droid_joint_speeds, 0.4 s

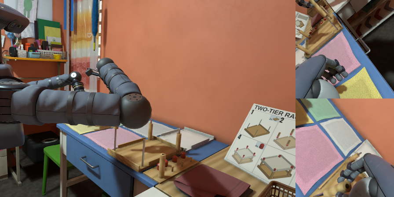R joints 88 47 -68 123 70 -87 53, 483 -122 197, 0 -2 -100, 94 35 -1, 14, tips 14 30 124, 24 59 125, 6 59 125, -10 43 56, -22 42 51. L joints 58 57 -46 99 105 -86 -51, 488 245 103, 0 0 -100, -4 100 0, 50, tips 15 -15 124, 21 -79 125, 4 -79 125, -12 -80 122, -28 -82 109. Torso joints 573. Base. Camera -44 -883 432, 67 72 -18, 74 -67 7

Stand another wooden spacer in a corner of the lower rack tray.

[-0.05, 0.01, -0.03, 0.02, -0.06, 0.03, 0.01, 1.00, 0.000, 0.000, 0.000, 0.000, 0.000, 0.000, 0.000, 0.000, 0.000, 0.000, 0.000, 0.000, 0.000, 0.000, 0.000, 0.00, 0.00, 0.00, 0.00, 0.00, 0.00, 0.00, 0.48, 0.000, 0.000, 0.000, 0.000, 0.000, 0.000, 0.000, 0.000, 0.000, 0.000, 0.000, 0.000, 0.000, 0.000, 0.000, 0.000, 0.000, 0.000, 0.000]
